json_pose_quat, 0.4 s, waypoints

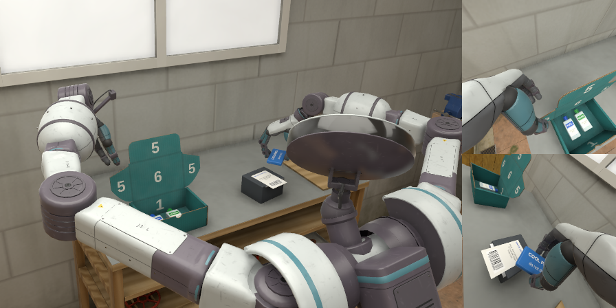R 843 -396 967, 8 -3 -100, 74 67 3, 53, tips 21 18 153, 30 91 155, 6 91 154. L 925 213 1055, -37 -33 -87, -93 11 35, 55, tips 21 -21 153, 30 -95 155, 6 -96 155. Base. Camera -423 693 1784, 73 -51 -45, -55 -83 5
{"right": {"position": [0.843, -0.396, 0.967], "rotation": [0.041, 0.405, 0.913, -0.001], "gripper": 0.053, "thumb": [0.021, 0.018, 0.153], "index": [0.030, 0.091, 0.155], "middle": [0.006, 0.091, 0.154]}, "left": {"position": [0.925, 0.213, 1.055], "rotation": [0.256, 0.668, -0.698, -0.005], "gripper": 0.055, "thumb": [0.021, -0.021, 0.153], "index": [0.030, -0.095, 0.155], "middle": [0.006, -0.096, 0.155]}, "base": [0.000, 0.000, 0.000]}

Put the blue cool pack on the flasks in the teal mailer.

{"right": {"position": [0.799, -0.253, 0.965], "rotation": [0.042, 0.187, 0.982, 0.010], "gripper": 0.038, "thumb": [0.022, 0.033, 0.151], "index": [0.030, 0.082, 0.153], "middle": [0.006, 0.085, 0.153]}, "left": {"position": [0.925, 0.214, 1.053], "rotation": [0.257, 0.668, -0.698, -0.006], "gripper": 0.054, "index": [0.030, -0.096, 0.155]}}
